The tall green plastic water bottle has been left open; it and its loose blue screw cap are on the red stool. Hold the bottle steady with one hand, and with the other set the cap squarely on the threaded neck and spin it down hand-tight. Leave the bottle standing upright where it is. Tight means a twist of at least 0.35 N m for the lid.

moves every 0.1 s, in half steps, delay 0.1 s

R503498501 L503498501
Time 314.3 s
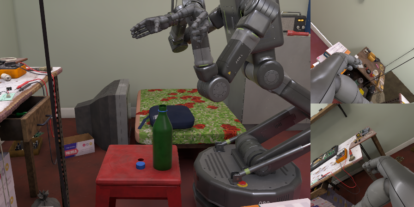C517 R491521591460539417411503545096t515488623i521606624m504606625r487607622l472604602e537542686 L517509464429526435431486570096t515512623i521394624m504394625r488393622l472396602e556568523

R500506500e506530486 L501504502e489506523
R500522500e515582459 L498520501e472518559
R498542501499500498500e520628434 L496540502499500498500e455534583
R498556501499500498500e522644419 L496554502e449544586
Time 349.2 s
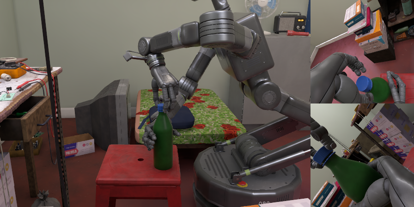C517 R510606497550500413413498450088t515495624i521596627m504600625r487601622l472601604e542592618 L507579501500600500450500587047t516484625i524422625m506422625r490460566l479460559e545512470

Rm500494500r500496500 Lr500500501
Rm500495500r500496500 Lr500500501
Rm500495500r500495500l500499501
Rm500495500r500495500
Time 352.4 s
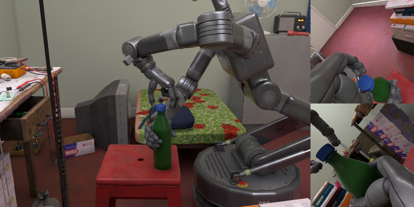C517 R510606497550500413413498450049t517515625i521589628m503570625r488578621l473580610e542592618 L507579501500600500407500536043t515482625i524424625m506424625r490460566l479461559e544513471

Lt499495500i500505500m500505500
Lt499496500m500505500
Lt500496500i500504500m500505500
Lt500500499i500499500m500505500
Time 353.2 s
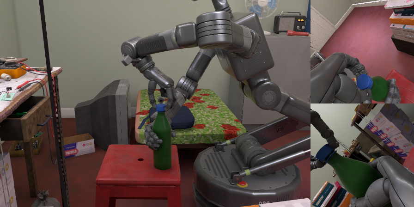C517 R510606497550500413413498450050t516515625i521588628m503570625r488578621l473580609e542592618 L507580501500600500407500536026t515474624i524432625m506433625r490460566l479461559e544513471

Rt496519498 L501496502500548500500t503469488i497516495m499515493r500500497l501499497
L503496501498562501500t503468488m500515494r500500497
L503496501498564501500t501465485i498519494m500516493r500500497l500500498
L501496502500564500500t498461482i498522493m501517493r500500497l500500498
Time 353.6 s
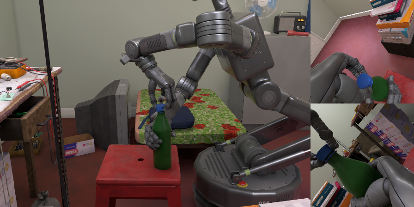C517 R510606497549500413413498451050t516515625i521588628m503570625r488578621l473580609e542592618 L507580501500600500420500560024t520473624i523432625m505435624r490460562l479460555e543513471

L500496500500562500500t495459480i498524492l500500498
L500496500500540500500t491460480r500499497l500499498e507494496
L500498500500518500500t489460480i499525491l500499498
Lt487460481m500513494
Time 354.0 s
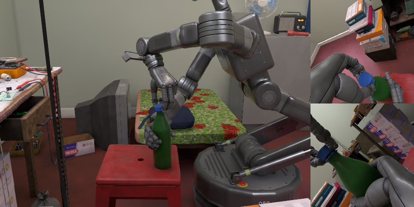C517 R510606497549500413413498451049t517516625i520589628m503570625r488578621l473579609e542592618 L507580501500600500448500586021t527471624i522431626m506439624r490460559l479460553e545512470

Rt494518497m502484495 Lr499499499l500499499
Lt485460480m500512494
L501498502501512502500
L501498502501532502500t484460480r500498499
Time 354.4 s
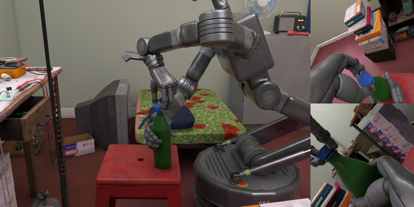C517 R510606497548500413413499452049t517516625i520589628m504570626r488578621l473579609e542592618 L507580501501600500449500586021t527471624i524431626m506439624r490459557l478458551e545512470

L501496502498536501500
Rt493517497i501495500 L498496501498524501500
hold
hold
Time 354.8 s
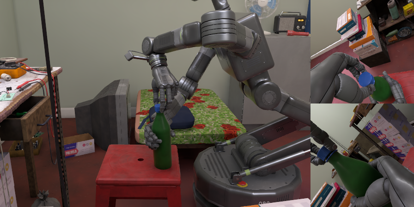C517 R510606497548500412412499452048t517517625i520588628m504570626r488578621l473579609e542592618 L507580501500600500465500594021t527471624i524431626m505440623r490457556l478458551e546512469

Rt494524494i501486498m500477494r500496500l500497500
Rt495518496i500490499m500487497r500497500 Lt491467486i498519494m500508496
Rt498505499i500499500m500495499r500499500l500499500 Lt495489497i499507499m500503499
Rt500497501i500506501m501503499r500503500l500501500 Lt500501500i500499500m500499500
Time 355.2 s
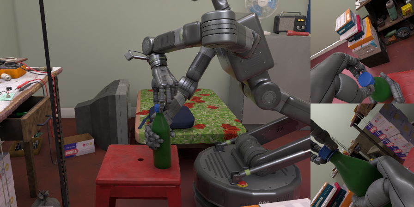C517 R510606497549500413413498451039t516520624i521581627m504566627r488575621l473578609e542592618 L506580501500600500465500594021t526471624i525431626m505439624r490457556l478458551e547512469

Rt500497501m501504499r500504500l500502500 Lt499502500i500499500
Rt499498500i500501501m500504499r500505500l500503500 L503498501t498502500i500499500m500498500
Rt499499500i500500501m500503499r500504500l500503500 Lt498502500i500499500m500498500
Rt498494500i500504500m500507499r500508500l500507500 Lt497506500i500495499m500493500r500501501l500501501
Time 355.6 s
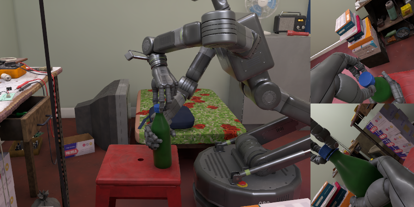C517 R510606497549500413413498451052t518514625i521590627m505571626r488579621l473581609e542592618 L507580501500600500466500594026t527474624i525428626m505438624r490457556l478458551e547512469

Rt497486500i500510498m500518500r500513500l500513498 Lt493512500i499489499m501484501r500500503l500500503
Rt496479498i500513496m500526500r500515500l500515496 Lt492515501i499486500m502476501r500501504l500501503
Rt497475495i500513496m500526500r500519500l500514494 Lt493511501i499492500m501484501r500503504l501502506
Rt498478493i500505498m500519499r500512501l500510495 Lt495505500i500498500m501494500r500502506l501501503
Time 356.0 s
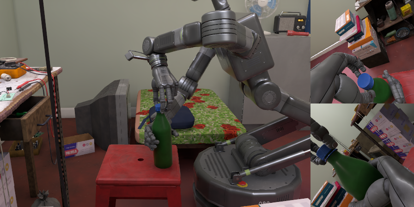C517 R510606497550500413413498450080t515500625i521601626m505588626r487592621l472594607e542592618 L507580501500600500466500594049t520485624i524418625m506422625r490458559l478459553e547512469

Rl499506497 Li500502500m500501500l500500503
Rt500494497i500498501r500504500 Ll500500502
Rt501501500 Lr500500502
Rt501506502
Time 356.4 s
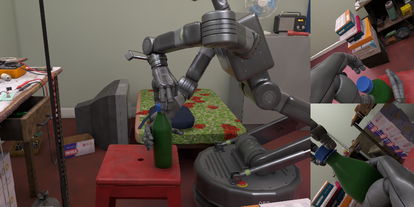C517 R510606497550500413413498450096t514478618i521606624m504607625r487605622l472604603e542592618 L507580501500600500466500594058t516489624i524416626m506416625r490460564l478460558e547512469

Rt501509504 Ll501500501
Rt501510505
Rt502511505 Lt499500500l500501501
Rt502510504
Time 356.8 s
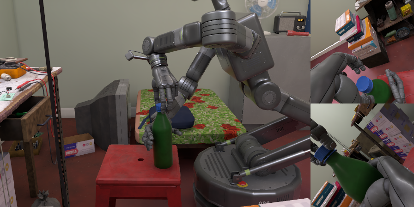C517 R510606497550500413413498450096t515486622i521605624m504607625r487607622l472604602e542592618 L507580501500600500466500594058t516489624i524417626m506416625r490460566l479460559e547512469

Rt501508502
hold
Rt500502500
Rt500499500
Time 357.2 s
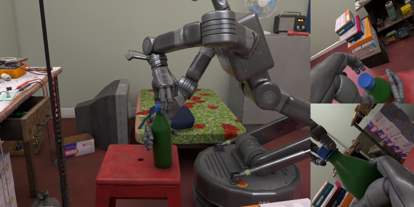C517 R510606497550500413413498450095t516496625i521606624m504607625r487607622l472604602e542592618 L507580501500600500466500594058t515489624i524417626m506416625r490460566l478461560e547512469

Rt500497499
Rt499497499
Rt499497499
Rt499497499
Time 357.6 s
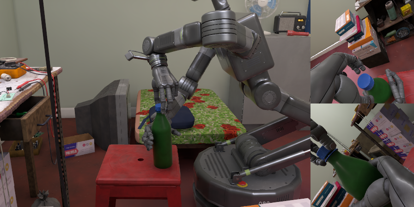C517 R510606497550500413413498450096t516494624i521605624m504607625r487607622l472604602e542592618 L507580501500600500466500594058t515489624i524417626m506416625r490460566l478461560e547512469

Rt500497499
Rt500498499
Rt500499499
Rt500501500
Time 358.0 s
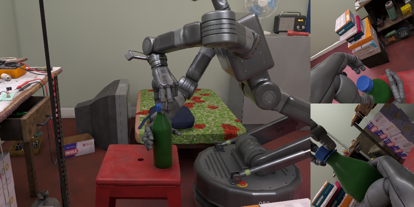C517 R510606497550500413413498450096t515490623i521605624m504607625r487607622l472604602e542592618 L507580501500600500466500594058t515489624i524417626m506416625r490460566l478461560e547512469

Rt500502500
hold
Rt500502500
hold
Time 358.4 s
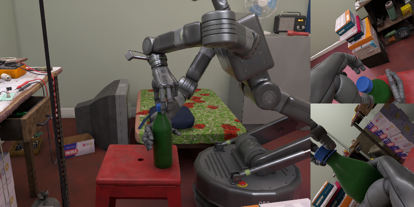C517 R510606497550500413413498450096t515491623i521605624m504607625r487607622l472604602e542592618 L507580501500600500466500594058t515489624i524417626m506416625r490460566l478461560e547512469

hold
hold
hold
Rt501500500
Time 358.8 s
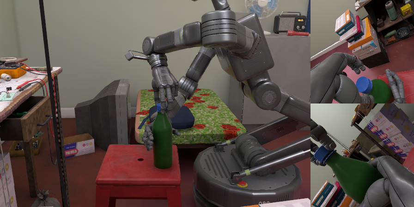C517 R510606497550500413413498450096t515492623i521605624m504607625r487607622l472604602e542592618 L507580501500600500466500594058t515489624i524417626m506416625r490460566l478461560e547512469

hold
hold
hold
hold
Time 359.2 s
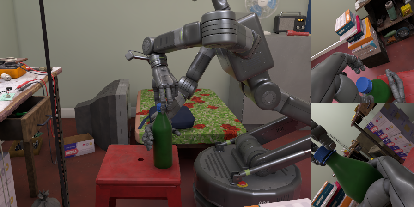C517 R510606497550500413413498450096t516492623i521605624m504607625r487607622l472604602e542592618 L507580501500600500466500594058t515489624i524417626m506416625r490460566l478461560e547512469

hold
hold
hold
hold
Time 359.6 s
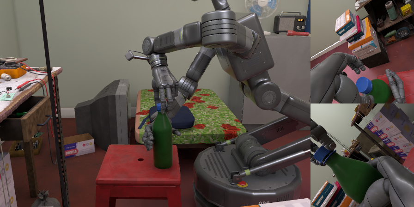C517 R510606497550500413413498450096t516492623i521605624m504607625r487607622l472604602e542592618 L507580501500600500466500594058t515489624i524417626m506416625r490460566l478461560e547512469

hold
hold
hold
hold
hold
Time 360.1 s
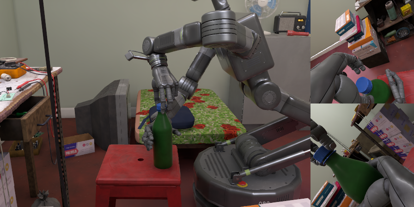C517 R510606497550500413413498450096t516492623i521605624m504607625r487607622l472604602e542592618 L507580501500600500466500594058t515489624i524417626m506416625r490460566l478461560e547512469

hold
hold
hold
R493496517 L501476502
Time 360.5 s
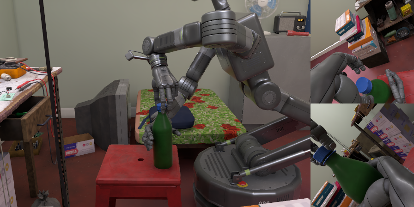C517 R510606497550500413413498450096t516492623i521605624m504607625r487607622l472604602e542592618 L507580501500600500466500594058t515489624i524417626m506416625r490460566l478461560e547512469

R482496536 L502456504
R471496553t499500500 L504438507491500504500e504466507
R466492562 L508434516481500507500e490440525
R461486573t499497501 L513438534474500511500e473424545
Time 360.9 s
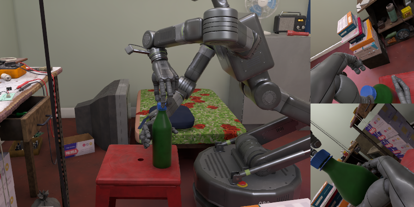C517 R507606503550500413413498450096t516492623i521605624m504607625r487607622l472604602e540593624 L507573501499600498466501594058t515489624i524417626m506416625r490460566l478461560e548509469

R456480582t500496501 L522448552471500510500e460420563
R454470581t500497500 L528462564471500513500e447428578
R459468574 L530474568471500513500e441440588
R466468562e481494552 L528484564474500511500e442456590
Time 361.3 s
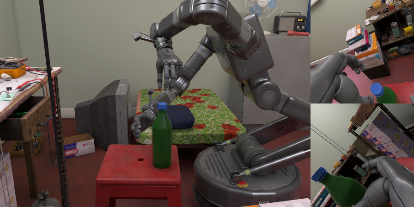C517 R498602518550500413413498451096t515488623i521605624m504607625r487607622l472604602e534592638 L510562510491597479466517592058t515489624i524417626m506416625r490460566l478461560e540493481

R471470550e492500538 L523486555478500509500e452466582
R484478530e498500519 L515490535487500505500
Re499500507
L503498501
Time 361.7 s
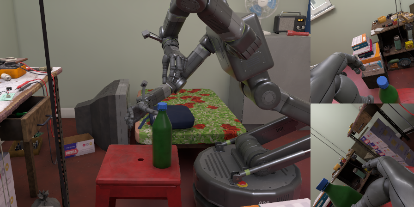C517 R492597528550500413413498450096t515488623i521605624m504607625r487607622l472604602e531591647 L514559520485592464464529589058t515489624i524417626m506416625r490460566l478461560e531486497

hold
hold
hold
hold
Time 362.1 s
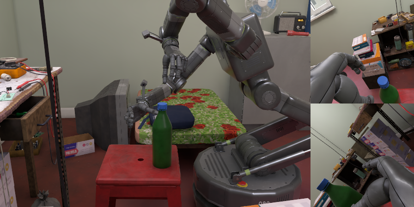C517 R492597528550500413413498450096t515488623i521605624m504607625r487607622l472604602e531591647 L514559520485592464464529589058t515489624i524417626m506416625r490460566l478461560e531486497

hold
hold
hold
hold
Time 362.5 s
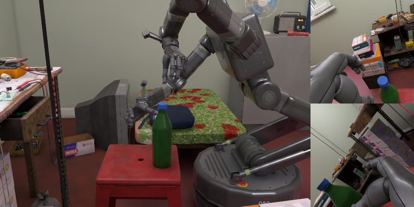C517 R492597528550500413413498450096t515488623i521605624m504607625r487607622l472604602e531591647 L514559520485592464464529589058t515489624i524417626m506416625r490460566l478461560e531486497

hold
hold
hold
hold
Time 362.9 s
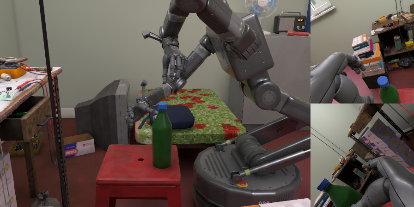C517 R492597528550500413413498450096t515488623i521605624m504607625r487607622l472604602e531591647 L514559520485592464464529589058t515489624i524417626m506416625r490460566l478461560e531486497

done
